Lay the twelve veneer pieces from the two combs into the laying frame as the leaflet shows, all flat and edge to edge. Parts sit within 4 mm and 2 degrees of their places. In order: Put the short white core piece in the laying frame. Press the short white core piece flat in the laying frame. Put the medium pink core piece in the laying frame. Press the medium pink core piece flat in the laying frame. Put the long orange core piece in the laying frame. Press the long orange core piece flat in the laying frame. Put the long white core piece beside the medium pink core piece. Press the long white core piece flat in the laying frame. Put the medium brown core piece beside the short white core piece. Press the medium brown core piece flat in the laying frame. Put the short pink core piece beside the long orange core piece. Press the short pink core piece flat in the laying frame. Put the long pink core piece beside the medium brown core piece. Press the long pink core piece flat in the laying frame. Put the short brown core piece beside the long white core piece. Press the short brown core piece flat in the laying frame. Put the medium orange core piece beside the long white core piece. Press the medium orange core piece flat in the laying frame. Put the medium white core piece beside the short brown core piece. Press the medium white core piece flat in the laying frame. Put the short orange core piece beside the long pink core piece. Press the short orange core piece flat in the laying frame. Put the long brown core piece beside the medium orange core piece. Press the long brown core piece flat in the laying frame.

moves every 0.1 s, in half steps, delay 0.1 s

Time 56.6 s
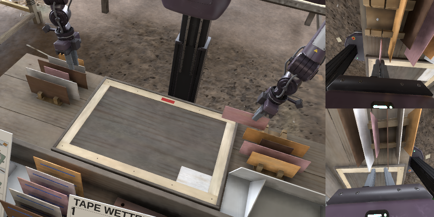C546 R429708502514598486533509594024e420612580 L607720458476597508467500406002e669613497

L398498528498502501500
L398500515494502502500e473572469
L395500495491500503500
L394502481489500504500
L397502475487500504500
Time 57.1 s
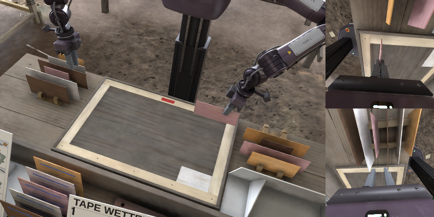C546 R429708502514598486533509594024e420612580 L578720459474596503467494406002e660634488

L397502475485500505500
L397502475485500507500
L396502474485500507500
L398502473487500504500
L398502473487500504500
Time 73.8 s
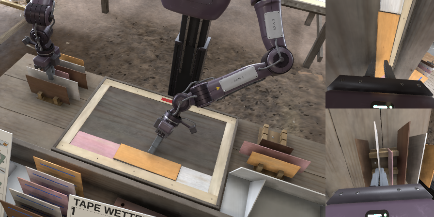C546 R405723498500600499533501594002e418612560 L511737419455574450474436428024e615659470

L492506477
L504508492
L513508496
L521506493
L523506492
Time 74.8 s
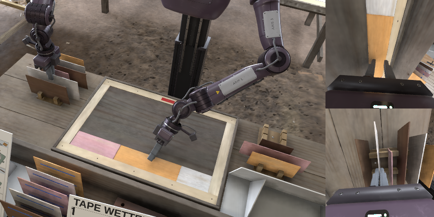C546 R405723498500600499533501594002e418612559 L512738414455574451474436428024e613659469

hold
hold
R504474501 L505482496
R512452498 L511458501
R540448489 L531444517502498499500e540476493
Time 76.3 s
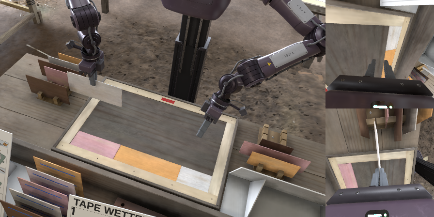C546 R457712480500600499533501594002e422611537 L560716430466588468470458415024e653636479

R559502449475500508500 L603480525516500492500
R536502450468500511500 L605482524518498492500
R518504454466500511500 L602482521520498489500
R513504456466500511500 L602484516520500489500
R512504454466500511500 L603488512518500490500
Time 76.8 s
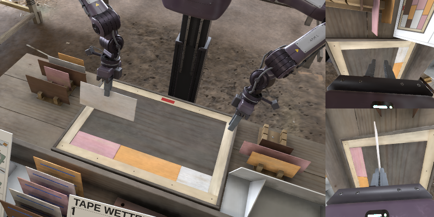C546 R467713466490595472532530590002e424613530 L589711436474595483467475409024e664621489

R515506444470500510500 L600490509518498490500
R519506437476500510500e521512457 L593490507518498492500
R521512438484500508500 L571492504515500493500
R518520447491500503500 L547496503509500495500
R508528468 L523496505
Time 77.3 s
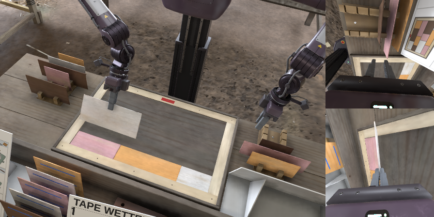C546 R473717450483587454529549582002e430617521 L611709437480598497467490406024e667615494

R501530485 L506496504501500497500
R497532497
R497528499498498501500 L497498503
R498516501
hold
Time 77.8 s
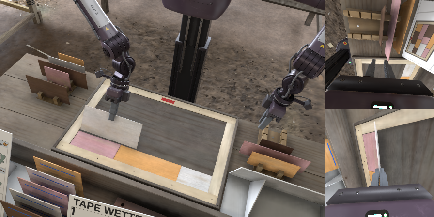C546 R473724447483587453528550582002e432621518 L611709437481598497467491406024e667614494

hold
hold
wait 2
L497498503
R497500503 L495498504
hold
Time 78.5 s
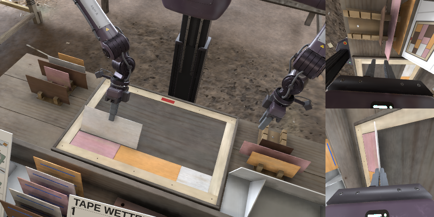C546 R473724447483587453528550582002e432621518 L611709437481598497467491406024e667615494

hold
hold
R499498503500500500522
hold
hold
hold
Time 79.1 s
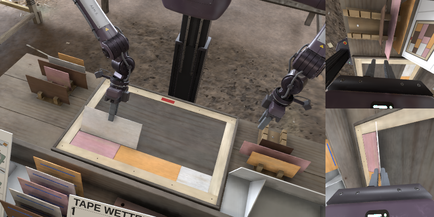C546 R472724447484587453528550582022e432621519 L611709437481598497467491406024e667615494

hold
hold
R500500506
R503506514496500501500
R506512523492500503500
R508516529489500504500e499508504
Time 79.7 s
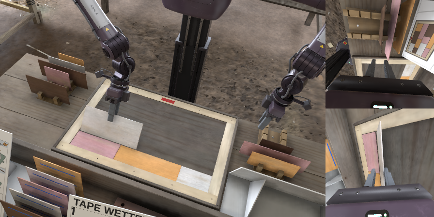C546 R473725448483586451528551581024e431622520 L611709437481598497467491406024e667615494

R509522533489500504500
R510526530491500503500
R507528527494500502500 L499498503
R508530523e502524506
R506530519e501530510
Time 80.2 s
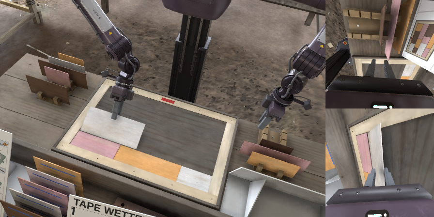C546 R476732456481581445526558577024e432627521 L611709437481598497467491406024e667615494

R503526516
R503520516
R509510527
R508500525e493512517
R494496487e494514515
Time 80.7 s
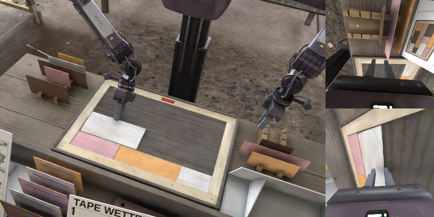C546 R478738461481581445526558577024e431631523 L611709437481598497467491406024e667615494

R480498460
R485506469
R492510490
R491504503
R484502508
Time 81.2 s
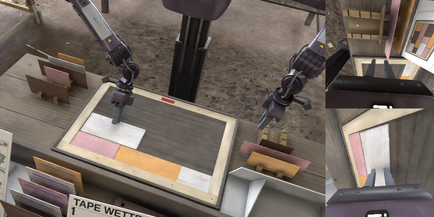C546 R475739455481581445527558577024e432632523 L611709437481598497467491406024e667615494

R480502509
R479502507
R481502494
R483502487
R489502491
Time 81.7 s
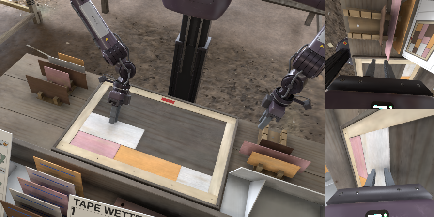C546 R472738455481581445527558577024e431631525 L611709438481598497467491406024e667615494

R494502496498500501500
hold
hold
R498478501
R496454506500500500500
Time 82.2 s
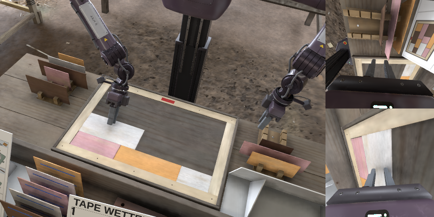C546 R471738454481581445527558577024e430631525 L611709437481598497467491406024e667615494

R486442522506500494500e474462530
R472438535515498487500
R456446540521496480500
R446456541526496477500
R437460544528496476500
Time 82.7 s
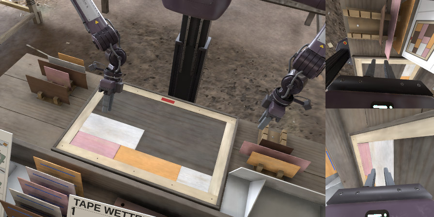C546 R463723461491589455531545584024e421619540 L611709438481598497467491406024e667615494

R430462544528496476500
R420466546526496477500
R413472548523496480500e492478545
R408480548518498484500e495482535
R407488544513498487500e496486525
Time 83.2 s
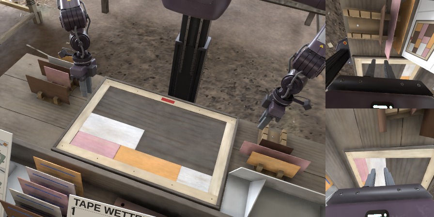C546 R442714473512597477534518592024e418612555 L611709437481598497467491406024e667615494

R405494543509498491500e498492520
R404496541508498493500e499496511
R405498543509498495500
R404498541509500495500
R406500540508500493500
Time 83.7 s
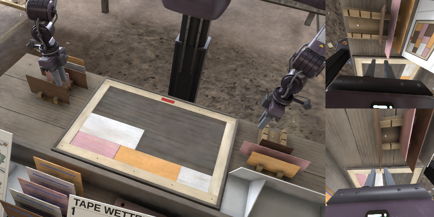C546 R415713484520597486533507594024e418611558 L611708437481598497467491406024e667615494

R410504539508498493500
R426522531507498496500
R448538522
R469542515
R486534509
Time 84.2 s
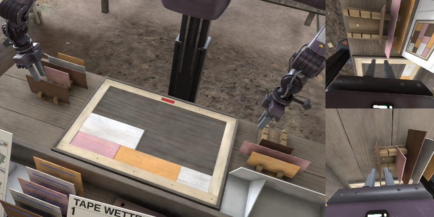C546 R395719491525597492533500595024e419615549 L611709437481598497467491406024e667615494

R496520506
R501504502500500500500
R501498502
hold
hold
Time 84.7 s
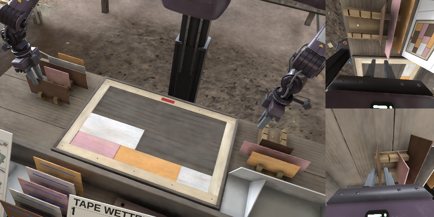C546 R393723492525597492533500595024e419616548 L611709437481598497467491406024e667615494

hold
R504498501
hold
hold
hold
R503498501500500500476
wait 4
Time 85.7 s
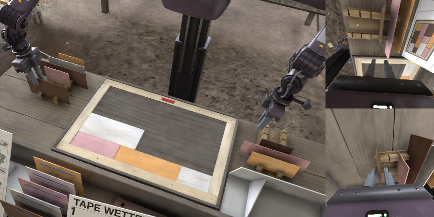C546 R394723492525597492533500595024e419616548 L611709437481598497467491406024e667615494

hold
hold
hold
R503486503
R505462503
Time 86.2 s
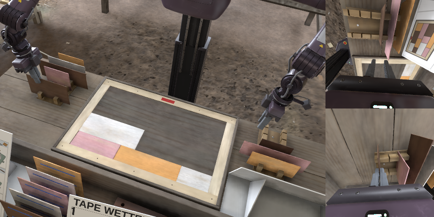C546 R394723492525597492533500595002e419616549 L611709437481598497467491406024e667615494

R523450494
R558454483
R585468471
R598484465e501492504
R602494464e501494491
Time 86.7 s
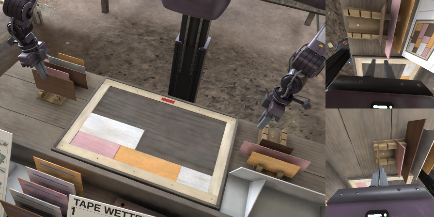C546 R408713487524597492533500595002e418612555 L611708438481598497467491406024e667615494

R602496464e501498485
R603496468e501498478
R603496468
R604496463
R601498462496500501500
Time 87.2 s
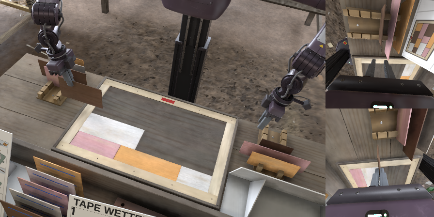C546 R436712477524597492533500594002e419612549 L611708437481598497467491406024e667615494

R600500458492500503500
R597502455488500502500
R596502453486500503500e513506451
R596502453485500505500
R595502451485500505500
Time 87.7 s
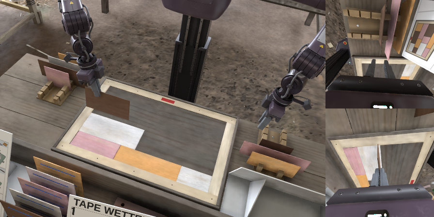C546 R464712464522596483533509594002e422614536 L611709437481598497467491406024e667615494

R595502451485500505500
R595502449483500506500
R595502451485500505500e538514430
R595502451485500505500e549512425
R594502452485500505500e551516430
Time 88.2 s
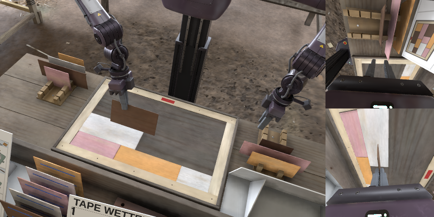C546 R491714450516594470532524592002e432618518 L611709437481598497467491406024e667615494

R594500454485500505500e559518432
R594500452485500505500e566518434
R594502454485500505500e574522437
R594502454483500506500e578520442
R590500453484500503500e580518450
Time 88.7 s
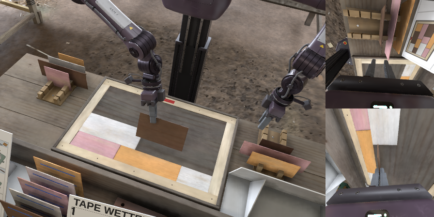C546 R515714438512590458531537588002e447623503 L611709437481598497467491406024e667615494

R585500457486500503500
R574502463489500504500
R561506469491500503500
R543514477492500503500
R521528487
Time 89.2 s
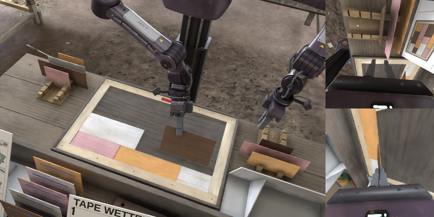C546 R539716425509584447529549582002e470629492 L611709437481598497467491406024e667615494

R506534492
R499530496
R498522501e512506498
hold
hold
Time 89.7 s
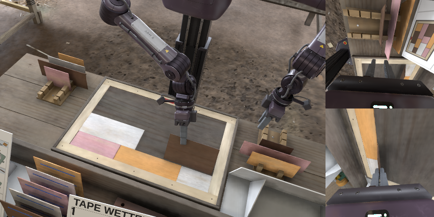C546 R541724423509584446529549582002e473632492 L611709437481598497467491406024e667615494

hold
hold
R498498501498500501500
R498498501498500501522
hold
